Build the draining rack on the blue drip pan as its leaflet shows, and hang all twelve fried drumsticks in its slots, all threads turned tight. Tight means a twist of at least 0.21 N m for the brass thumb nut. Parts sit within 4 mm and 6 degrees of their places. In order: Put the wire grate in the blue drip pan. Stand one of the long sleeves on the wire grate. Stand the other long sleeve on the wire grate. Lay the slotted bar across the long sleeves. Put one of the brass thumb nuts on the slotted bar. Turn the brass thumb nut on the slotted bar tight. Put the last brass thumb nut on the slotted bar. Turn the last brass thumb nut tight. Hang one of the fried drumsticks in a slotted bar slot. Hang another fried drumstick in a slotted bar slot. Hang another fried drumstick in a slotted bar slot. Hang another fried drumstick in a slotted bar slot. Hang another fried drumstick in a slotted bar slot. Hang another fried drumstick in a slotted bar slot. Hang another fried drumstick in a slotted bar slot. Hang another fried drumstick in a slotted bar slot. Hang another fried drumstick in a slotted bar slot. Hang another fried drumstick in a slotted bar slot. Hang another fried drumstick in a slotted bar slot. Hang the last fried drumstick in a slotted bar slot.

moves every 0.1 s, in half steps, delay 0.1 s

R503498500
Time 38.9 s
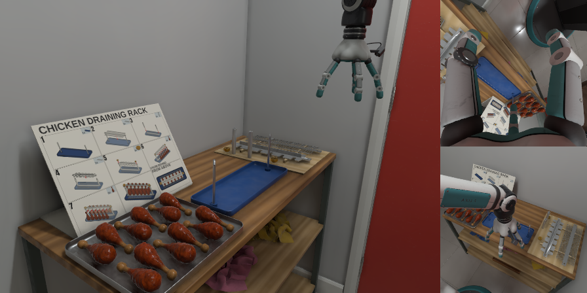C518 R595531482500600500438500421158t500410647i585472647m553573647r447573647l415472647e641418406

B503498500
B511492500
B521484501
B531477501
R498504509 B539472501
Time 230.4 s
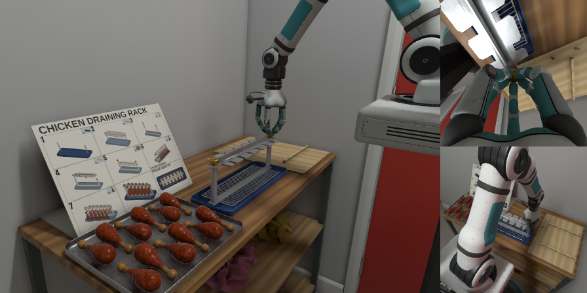C518 R548572528500600500560500580018t500484646i516497646m510514646r490514646l483495646e596431483

R501506498499606502500
R501506498500606500500i500499501
R501506498500608500500l502500500
R501506498500606500500t500499500
R501506498500598500500i501498500
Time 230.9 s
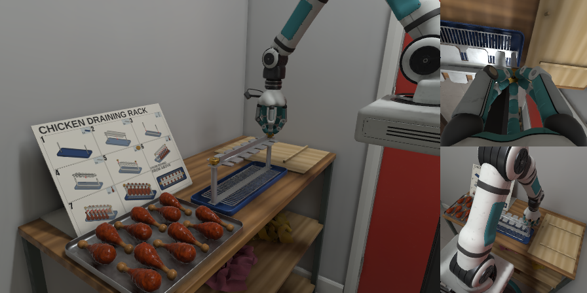C518 R548572528500600500600500493018t500484647i516497647m510514646r490514647l484496647e596431483

R501506498500584500500
R501506498500554500500i500497500r499497500
R502506501500522500500l501499500
R502506501l501498500
hold
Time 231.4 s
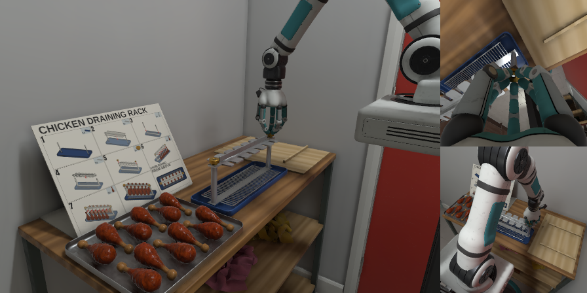C518 R548572527500600500584499446017t500483647i516495646m510514646r491514647l484496647e596431483

Rt500501500
R500500500r498498500
R500492500
R502492501502482501500r498499500
R502494501500454503500l499500500
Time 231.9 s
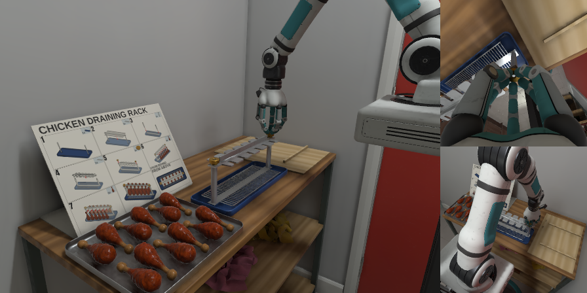C518 R548571528500600500587500451017t500484647i516494647m510514646r489512647l485494647e597431483

R503496500499428502500i500501500r501501500
R503498500500408500500l499501500
R503498500500398500500
R503498500500396500500r501501500
R503498500500396500500
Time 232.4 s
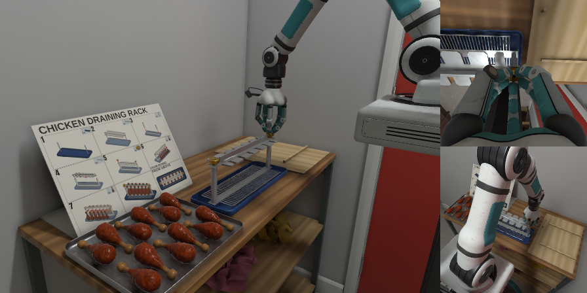C518 R548571528500600500595500533017t500484647i516495647m510514646r490513647l484495647e597431483

R503500500500396500500
R503500500500396500500
R502498501500396500500
R502498501500396500500
R503498500500396500500
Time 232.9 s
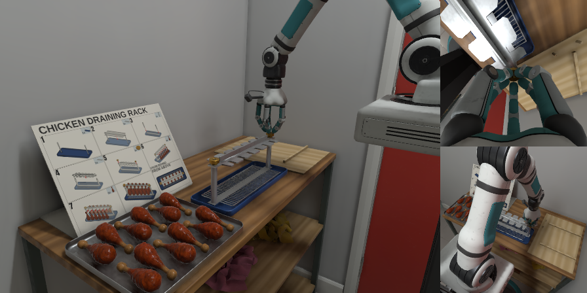C518 R548571528500600500534500594017t500484647i516495647m510514646r491513647l484495647e597431483

R503500500499394502500
R503500500499394502500
R503498500500396500500
R503498500500396500500
R503498500500396500500
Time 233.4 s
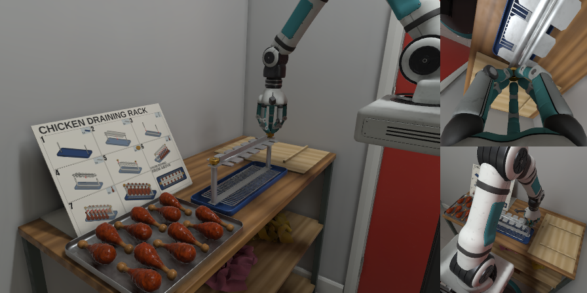C518 R548571528500600500440500580017t500484647i516495647m510514646r491513647l484495647e597431483

R502498501500396500500
R500498500500396500500
R501500498500396500500
R503500500500396500500
R503498500500396500500
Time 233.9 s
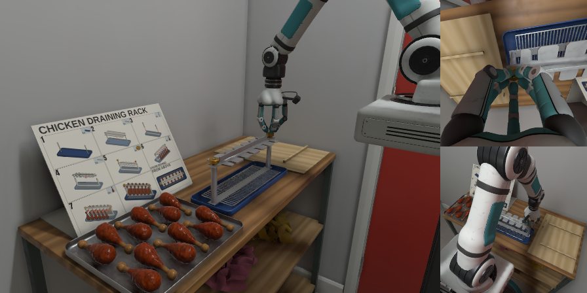C518 R548571528500600500400500493017t500484647i516495647m510514646r491513647l484495647e597431483

R503498500500396500500
R503498500500396500500
R503498500500396500500
R503498500499396502500
R503498500499394502500
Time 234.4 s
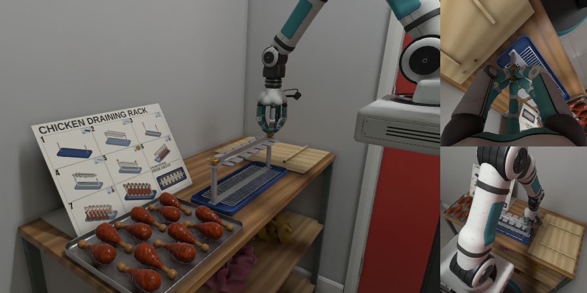C518 R548571528500600500451500413017t500484647i516495647m510514646r491513647l484495647e597431483

R503500500502394501500
R503500500502396501500
R503498500500402500500
R502498501500414500500
R502502501500438500500
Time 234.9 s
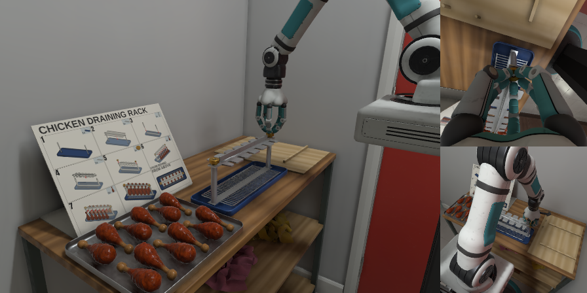C518 R548571528500600500543500410017t500484647i516495647m510514646r491513647l484495647e597431483

R503510500500472500500
R503512500500508500500
R500508500500538500500
R500506500502566501500
R502506501502590501500t500499500
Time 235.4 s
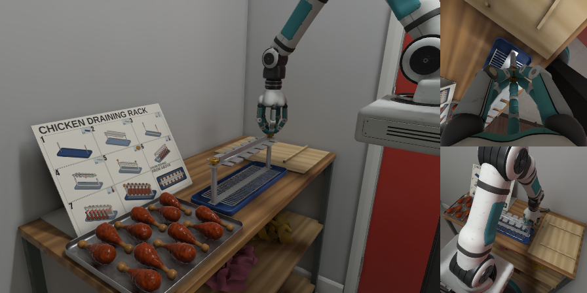C518 R548572527501600500537500407016t500484647i516495647m510512645r491513647l484496647e596431483

R502508501500602503500m500502502l501499500
R502506501499606502500r499500500
R502506501500608500500
R502508501500608500500
R500508500502606501500m499504503l501499500
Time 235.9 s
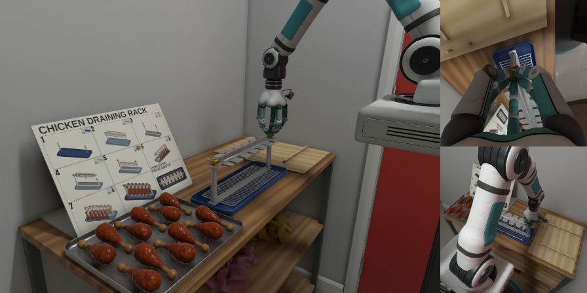C518 R548572527500600500453500412017t500483647i516495647m511511646r490513647l484495647e596431483

R502508501500606500500
R502508501500608500500
R503508502501608498500m499506503
R503508502501606498500
R503508502500606500500m499507503l502500499
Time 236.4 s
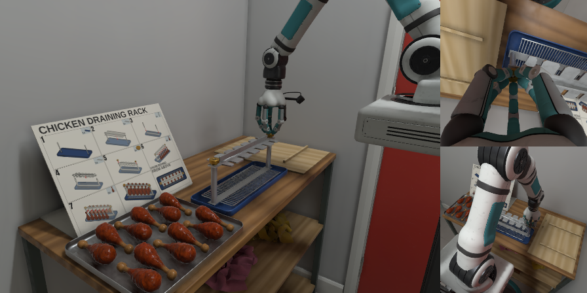C518 R548572527500600500400500491016t500483647i516495647m510511646r490513647l484494647e596431483

R503508502500608500500
R504508501501608498500m499508503
R504508501501606498500m499509503
R504508501500606500500
R504508501498608499500m499509503
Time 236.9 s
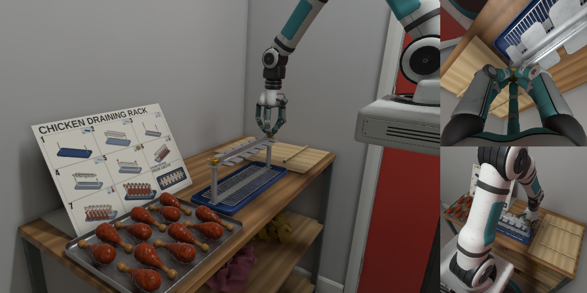C518 R548572528499600500438499578016t500483647i516495647m509511646r490513647l484494647e596431483

R504508501498608499500m500510504
R503508500498606499500l502502499
R504508498500606500500l503502498
R506508499500608500500m501510504
R506508499498608499500
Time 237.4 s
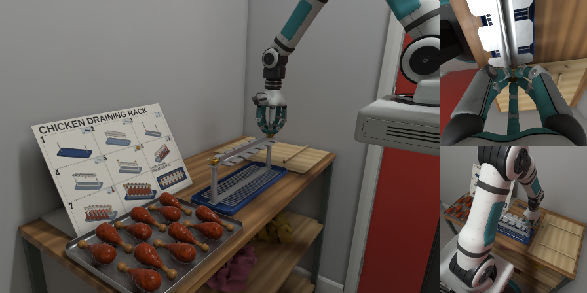C518 R548572528499600501541500591017t500483647i516495647m508513646r490514647l483494647e596431483

R506508499498608499500
R504508498498606499500m502510504
R504508498497606500500r501500500l504502498
R504508498499608502500
R504508498500608500500m503509504r501499499l505501498
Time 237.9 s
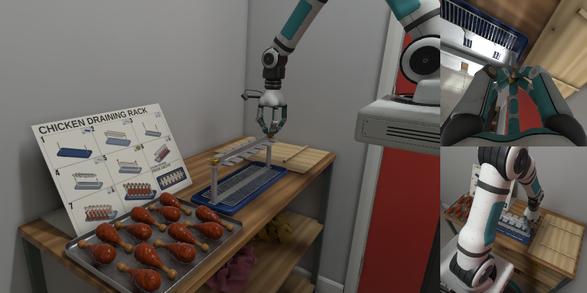C518 R548572528500600501599500515018t500483647i516495647m508514646r490515647l483495647e596431483

R504508498498604499500
R504508498497592500500r501498499
R504508498499574502500m503508504
R504508498499542502500r501498499
Rm503508504l504501498
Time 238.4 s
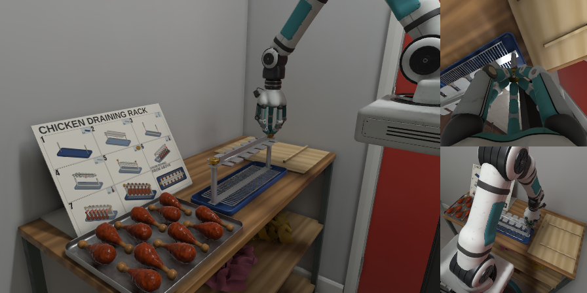C518 R548572528500600500585500448018t500483647i516495647m509514646r490514647l484495647e596431483

hold
hold
R504500498m503508504r500498499
R504494498500498500500
R503494500500478500500m501503502l501500500
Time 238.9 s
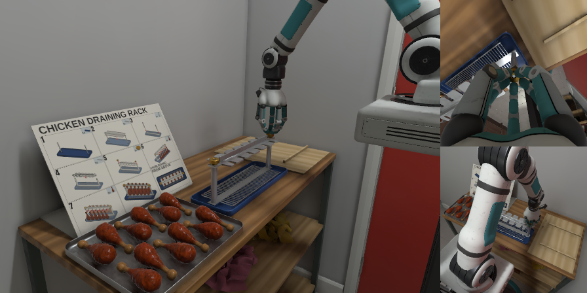C518 R548571528501600500586499449022t500483647i516495647m512521650r490513646l487496645e597431483

R503494500500452503500m499495498r500501500l498499501
R503496500500426503500m498493497l497499502
R503498500500406500500m498494497
R503500500500398500500
R502500501500398500500l499500500
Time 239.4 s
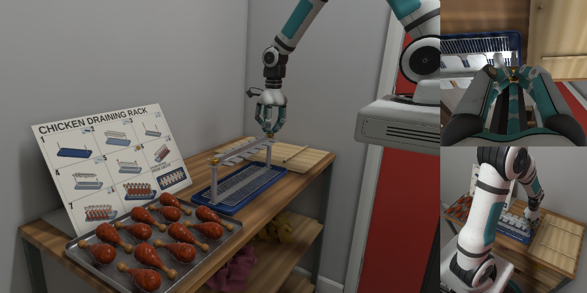C518 R548571528500600500597500525018t500483647i516495647m510514647r490514646l485495647e597431483

R503498500500398500500
R501498498500398500500
R503498500500398500500
R502500501500398500500
R503500500500398500500
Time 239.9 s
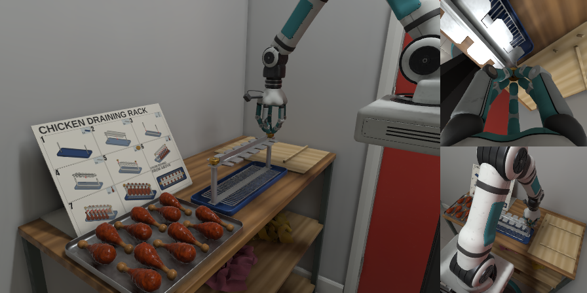C518 R548571528500600500543500590018t500483647i516495647m510514647r490514646l484495647e597431483

R503498500500398500500
R503498500500398500500
R503498500500400500500
R503500500500400500500
R502500501500398500500
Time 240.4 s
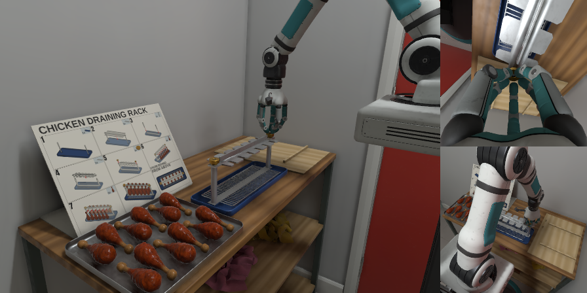C518 R548571528500600500450500587018t500483647i516495647m510514647r490514646l484495647e597431483

R502498501500398500500
R503498500500398500500
R503498500500398500500
R503498500500398500500
R503498500500400500500
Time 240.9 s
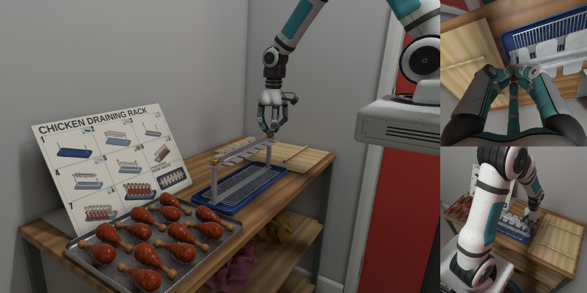C518 R548571528500600500400500498018t500483647i516495647m510514647r490514646l484495647e597431483

R503500500500410500500
R501502498500428500500
R500508500500460500500
R502512501500492500500
R503508500500526500500
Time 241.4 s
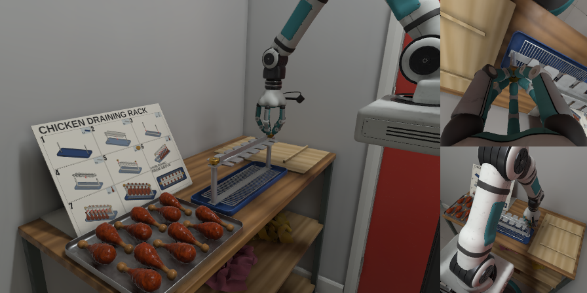C518 R548572528500600500410500457018t500483647i516495646m510514647r490514646l484495646e596431483

R503508500500554500500
R503508500500578500500
R503508500500596500500
R503508500500604500500t500501500
R503508500500604500500l501498501
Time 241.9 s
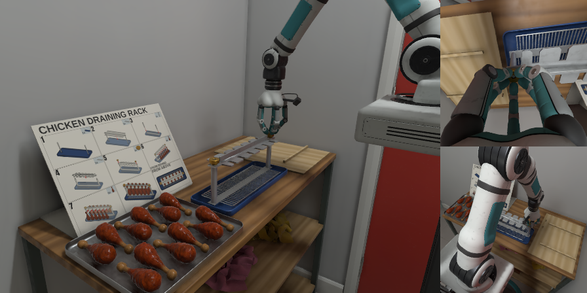C518 R548572528500600500404500529018t500483647i516494646m510514647r490514646l484496646e596432484

R503508500500604500500i500501501
R503508500500604500500i500502501m499499500
R503508500500604500500
R503508500500606500500
R503508500500606500500m499499499
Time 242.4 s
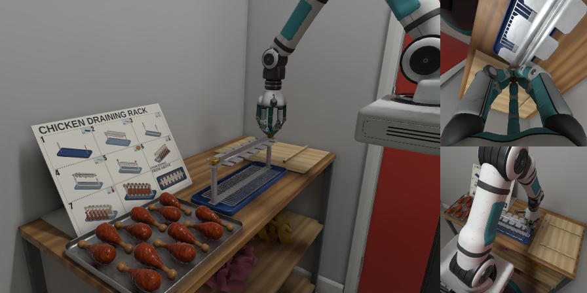C518 R548572528500600500479500598017t500484647i515494647m510514647r490514646l484496647e596432484

R503508500500604500500
R503508500502604501500l501497500
R503508500502604501500
R503508500499604502500
R503508500499606502500i501502500
